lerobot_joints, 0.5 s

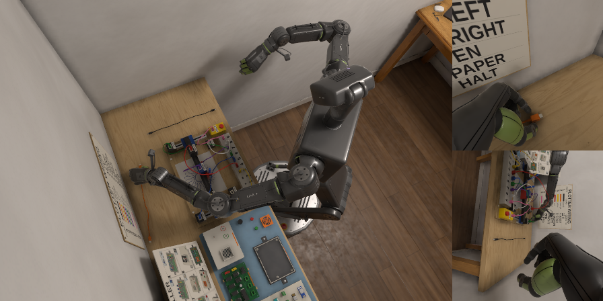R joints 34 81 -27 127 96 -47 -65, 440 -252 224, 67 0 -74, 0 100 0, 10, tips 15 29 124, 15 64 125, 6 44 74, -10 41 66, -21 39 59. L joints 64 36 -73 47 62 -31 61, 719 323 24, 28 -43 -86, -84 -55 0, 10, tips 15 -29 124, 15 -65 126, 6 -43 74, -10 -40 66, -21 -39 59. Torso joints 458. Base. Camera 209 638 1424, 11 -37 -92, -93 -37 3
{"right_j1.pos": 33.9, "right_j2.pos": 81.1, "right_j3.pos": -26.9, "right_j4.pos": 127.1, "right_j5.pos": 95.5, "right_j6.pos": -46.8, "right_j7.pos": -65.4, "right_grip.pos": 10, "right_thumb_x.pos": 15.4, "right_thumb_y.pos": 29.1, "right_thumb_z.pos": 123.9, "right_index_x.pos": 15.5, "right_index_y.pos": 64.2, "right_index_z.pos": 125.1, "right_middle_x.pos": 6.3, "right_middle_y.pos": 43.5, "right_middle_z.pos": 74.2, "right_ring_x.pos": -9.6, "right_ring_y.pos": 40.6, "right_ring_z.pos": 65.7, "right_little_x.pos": -21.0, "right_little_y.pos": 38.7, "right_little_z.pos": 59.2, "left_j1.pos": 64.5, "left_j2.pos": 35.8, "left_j3.pos": -73.0, "left_j4.pos": 46.7, "left_j5.pos": 61.8, "left_j6.pos": -31.4, "left_j7.pos": 61.3, "left_grip.pos": 10, "left_thumb_x.pos": 14.9, "left_thumb_y.pos": -29.3, "left_thumb_z.pos": 124.1, "left_index_x.pos": 15.2, "left_index_y.pos": -65.1, "left_index_z.pos": 125.8, "left_middle_x.pos": 6.4, "left_middle_y.pos": -43.4, "left_middle_z.pos": 74.3, "left_ring_x.pos": -9.7, "left_ring_y.pos": -40.0, "left_ring_z.pos": 66.0, "left_little_x.pos": -21.1, "left_little_y.pos": -39.1, "left_little_z.pos": 59.4, "t1.pos": 458.2, "forward.pos": 0.0, "left.pos": 0.0, "turn_left.pos": 0.0}

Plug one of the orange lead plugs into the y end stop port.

{"right_j1.pos": 33.9, "right_j2.pos": 81.1, "right_j3.pos": -26.9, "right_j4.pos": 127.1, "right_j5.pos": 95.6, "right_j6.pos": -46.8, "right_j7.pos": -65.5, "right_grip.pos": 11, "right_thumb_x.pos": 15.7, "right_thumb_y.pos": 28.7, "right_thumb_z.pos": 124.1, "right_index_x.pos": 14.5, "right_index_y.pos": 64.1, "right_index_z.pos": 125.8, "right_middle_x.pos": 6.3, "right_middle_y.pos": 43.6, "right_middle_z.pos": 74.4, "right_ring_x.pos": -9.7, "right_ring_y.pos": 40.6, "right_ring_z.pos": 65.8, "right_little_x.pos": -20.7, "right_little_y.pos": 38.7, "right_little_z.pos": 59.2, "left_j1.pos": 64.2, "left_j2.pos": 33.0, "left_j3.pos": -72.5, "left_j4.pos": 41.9, "left_j5.pos": 64.5, "left_j6.pos": -29.8, "left_j7.pos": 56.6, "left_grip.pos": 11, "left_thumb_x.pos": 14.8, "left_thumb_y.pos": -29.4, "left_thumb_z.pos": 124.1, "left_index_x.pos": 15.0, "left_index_y.pos": -64.8, "left_index_z.pos": 125.2, "left_middle_x.pos": 6.3, "left_middle_y.pos": -43.3, "left_middle_z.pos": 74.1, "left_ring_x.pos": -9.8, "left_ring_y.pos": -40.0, "left_ring_z.pos": 66.0, "left_little_x.pos": -20.9, "left_little_y.pos": -39.0, "left_little_z.pos": 59.4, "t1.pos": 458.2, "forward.pos": 0.1, "left.pos": 0.1, "turn_left.pos": 0.0}
